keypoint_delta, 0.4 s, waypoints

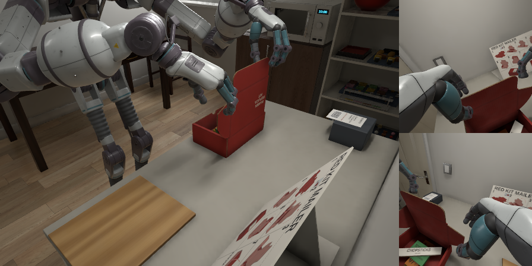R 36 335 670, 24 90 36, 84 -1 -55, 60, tips 21 17 153, 30 98 155, 6 98 154. L 204 283 853, -4 96 -27, -73 15 67, 36, tips 22 -30 153, 30 -85 154, 6 -87 154. Base. Camera 565, -1 54 84, 100 2 0

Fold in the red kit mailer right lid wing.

R498564502494493513504497512t500500500i500500500m500500500 L461503458509500499503500506t500497500i500503500m500505500 B500500500
